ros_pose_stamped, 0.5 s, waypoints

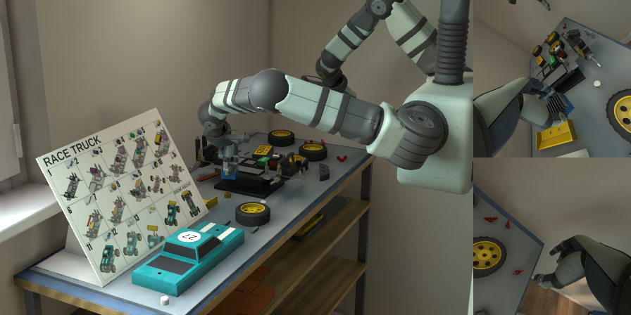R 437 -346 149, -2 -1 -100, -20 -98 1, 31, tips 13 9 104, 12 69 105, 5 36 62, -9 34 55. L 564 104 114, 0 0 -100, -25 97 0, 29, tips 14 -18 104, 20 -59 105, 6 -59 105, -9 -35 48. Base. Camera -308 1563 772, 47 -81 -35, -87 -50 -1
right_pose: {position: {x: 0.4368, y: -0.3465, z: 0.1486}, orientation: {x: 0.995, y: -0.102, z: -0.008, w: 0.003}}
right_gripper: {position: 0.0306}
right_thumb: {thumb_x: 0.0130, thumb_y: 0.0094, thumb_z: 0.1043}
right_index: {index_x: 0.0123, index_y: 0.0687, index_z: 0.1053}
right_middle: {middle_x: 0.0051, middle_y: 0.0365, middle_z: 0.0622}
right_ring: {ring_x: -0.0087, ring_y: 0.0339, ring_z: 0.0552}
left_pose: {position: {x: 0.5637, y: 0.1039, z: 0.1138}, orientation: {x: -0.126, y: 0.992, z: 0.000, w: 0.001}}
left_gripper: {position: 0.0286}
left_thumb: {thumb_x: 0.0137, thumb_y: -0.0176, thumb_z: 0.1043}
left_index: {index_x: 0.0200, index_y: -0.0588, index_z: 0.1052}
left_middle: {middle_x: 0.0056, middle_y: -0.0588, middle_z: 0.1049}
left_ring: {ring_x: -0.0088, ring_y: -0.0354, ring_z: 0.0476}
base: {forward: 0.0000, left: 0.0000, turn_left: 0.000}

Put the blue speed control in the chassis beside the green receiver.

right_pose: {position: {x: 0.4369, y: -0.3465, z: 0.1489}, orientation: {x: 0.995, y: -0.102, z: -0.008, w: 0.004}}
right_gripper: {position: 0.0305}
right_thumb: {thumb_x: 0.0129, thumb_y: 0.0095, thumb_z: 0.1044}
right_index: {index_x: 0.0129, index_y: 0.0692, index_z: 0.1053}
right_middle: {middle_x: 0.0051, middle_y: 0.0364, middle_z: 0.0617}
right_ring: {ring_x: -0.0087, ring_y: 0.0339, ring_z: 0.0553}
left_pose: {position: {x: 0.5758, y: 0.0419, z: 0.1249}, orientation: {x: -0.403, y: 0.915, z: 0.000, w: 0.001}}
left_gripper: {position: 0.0140}
left_thumb: {thumb_x: 0.0158, thumb_y: -0.0397, thumb_z: 0.0983}
left_index: {index_x: 0.0188, index_y: -0.0487, index_z: 0.1024}
left_middle: {middle_x: 0.0051, middle_y: -0.0483, middle_z: 0.1013}
left_ring: {ring_x: -0.0088, ring_y: -0.0350, ring_z: 0.0479}
